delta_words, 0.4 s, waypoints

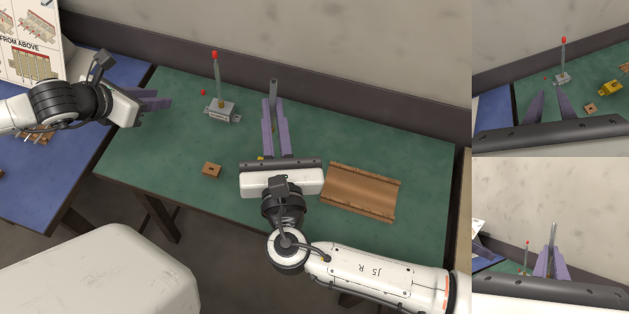R 44 522 390, -4 0 100, 100 -1 4, 12. L -196 624 495, 41 71 57, 81 0 -59, 32. Camera 797, -4 87 48, 100 4 0

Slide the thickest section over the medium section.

R left 1 down 9 close 3 L right 0
